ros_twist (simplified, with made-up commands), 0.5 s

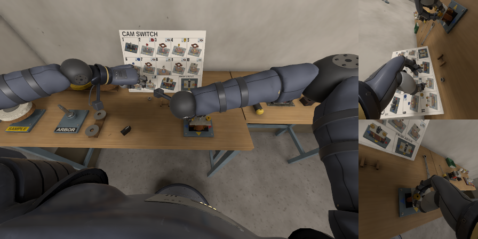R 433 40 944, 0 1 -100, 94 -33 0, 14, tips 15 33 124, 24 62 125, 6 62 125, -10 43 56, -22 42 51. L 498 300 1012, 56 10 -82, -40 90 -16, 29, tips 15 -24 125, 24 -68 125, 7 -69 125, -10 -40 66, -21 -39 59. Head 14 56. Camera 120 17 1391, 54 13 -83, 24 -97 0

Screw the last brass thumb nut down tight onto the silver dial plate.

right_twist: {linear: {x: -0.002, y: -0.002, z: 0.003}, angular: {x: -0.01, y: -0.01, z: 1.76}}
right_gripper: {position: 0.028}
right_thumb: {thumb_x: -0.002, thumb_y: -0.033, thumb_z: 0.006}
right_index: {index_x: 0.001, index_y: 0.018, index_z: 0.003}
right_middle: {middle_x: 0.000, middle_y: 0.023, middle_z: 0.003}
right_ring: {ring_x: 0.000, ring_y: -0.004, ring_z: 0.005}
right_little: {little_x: -0.001, little_y: -0.003, little_z: 0.004}
left_twist: {linear: {x: 0.000, y: 0.000, z: 0.000}, angular: {x: 0.00, y: 0.00, z: 0.00}}
left_gripper: {position: 0.029}
left_thumb: {thumb_x: 0.000, thumb_y: 0.000, thumb_z: 0.000}
left_index: {index_x: 0.000, index_y: 0.000, index_z: 0.000}
left_middle: {middle_x: 0.000, middle_y: 0.000, middle_z: 0.000}
left_ring: {ring_x: 0.000, ring_y: 0.000, ring_z: 0.000}
left_little: {little_x: 0.000, little_y: 0.000, little_z: 0.000}
head: {pan: 0.00, tilt: 0.00}
